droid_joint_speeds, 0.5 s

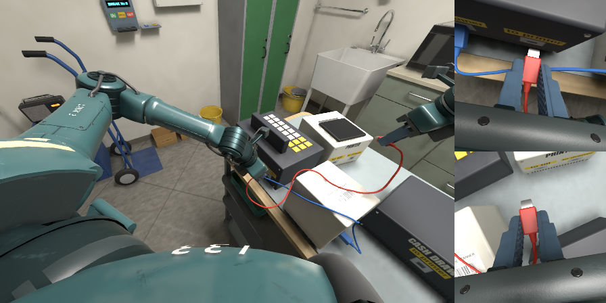R joints 99 38 -92 82 -83 72 -2, 586 -149 254, 26 27 -93, 73 -69 1, 17. L joints 85 48 -108 119 -130 52 55, 462 123 87, 44 -27 -86, -52 -86 0, 17. Torso joints 479. Base. Head 30 45. Camera 100 40 539, 61 35 -71, 50 -87 0

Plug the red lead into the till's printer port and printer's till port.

[0.00, 0.00, 0.00, 0.00, 0.00, 0.00, 0.00, 0.92, -0.09, -0.09, -0.05, -0.16, -0.09, -0.11, 0.02, 0.92, 0.001, 0.000, 0.000, 0.000, 0.00, 0.00]
